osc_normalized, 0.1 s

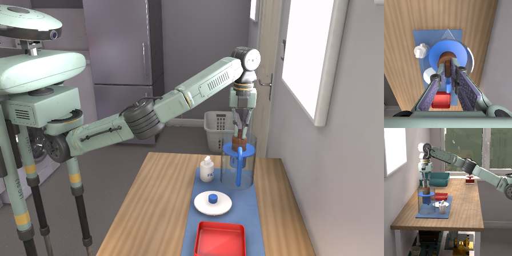R 797 187 209, 0 0 -100, 98 20 0, 11. Base. Camera 946 -754 615, -30 87 -39, 95 32 0

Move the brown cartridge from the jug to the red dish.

[-0.001, 0.000, 0.015, 0.000, 0.000, 0.000, 1.00, 0.000, 0.000, 0.000]
